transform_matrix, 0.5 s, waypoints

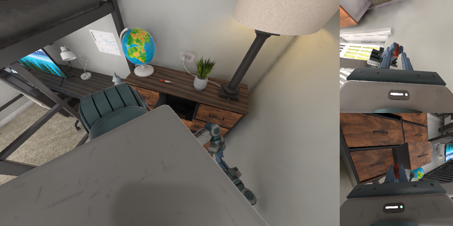R 441 29 881, 24 93 -28, -96 28 9, 12. L 446 36 907, -2 -67 -74, 95 22 -22, 29. Camera 92 60 1640, 31 48 -82, 84 -54 0
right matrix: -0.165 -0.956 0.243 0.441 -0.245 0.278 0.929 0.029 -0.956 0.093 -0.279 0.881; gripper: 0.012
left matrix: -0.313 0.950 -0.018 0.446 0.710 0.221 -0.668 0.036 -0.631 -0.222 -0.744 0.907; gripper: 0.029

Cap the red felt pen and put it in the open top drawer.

right matrix: -0.164 -0.956 0.242 0.441 -0.247 0.278 0.928 0.029 -0.955 0.092 -0.282 0.882; gripper: 0.000
left matrix: -0.344 0.939 -0.009 0.454 0.736 0.264 -0.624 0.111 -0.583 -0.221 -0.782 0.966; gripper: 0.036
